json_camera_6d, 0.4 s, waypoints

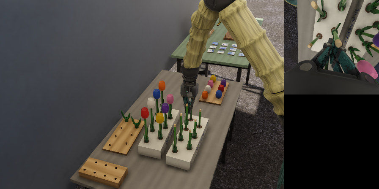R 245 72 1499, 6 85 53, -90 -18 39, 3. Base. Camera 1043, -5 -85 -53
{"arm": {"position": [0.245, 0.072, 1.499], "rotation": [-0.421, 0.501, -0.756, -0.905, -0.178, 0.387], "gripper": 0.003}, "base": [0.000, 0.000, 0.000]}

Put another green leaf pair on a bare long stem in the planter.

{"arm": {"position": [0.247, 0.101, 1.517], "rotation": [-0.422, 0.501, -0.756, -0.905, -0.181, 0.385], "gripper": 0.000}, "base": [0.000, 0.000, 0.000]}
